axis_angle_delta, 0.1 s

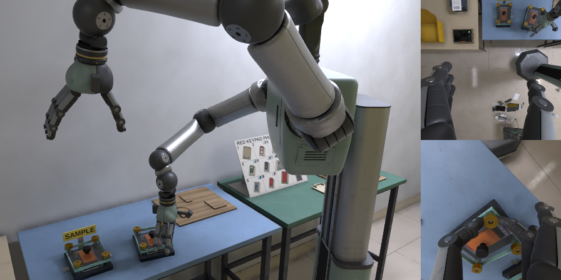R 468 -167 842, -1 -1 -100, 23 97 -1, 22, tips 0 -21 145, 23 81 144, 0 19 146, -23 78 145. L 592 259 1387, 20 -17 -97, -87 -49 -9, 126, tips 0 76 145, 23 -74 147, 0 -74 147, -23 -74 147. Base. Camera 337 1012 1588, -2 -96 -29, -100 1 1

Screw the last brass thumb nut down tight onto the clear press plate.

right position: 0.0 0.0 0.1; rotation: 0.01 -0.01 -1.00 15.7; gripper: 2.3; thumb: 0.0 -0.1 0.0; index: 0.0 0.2 -0.1; middle: 0.0 0.1 0.0; ring: 0.0 0.1 0.0
left position: 0.0 0.0 0.0; rotation: 0.87 0.49 0.03 0.1
base: 0.0 0.0 0.0
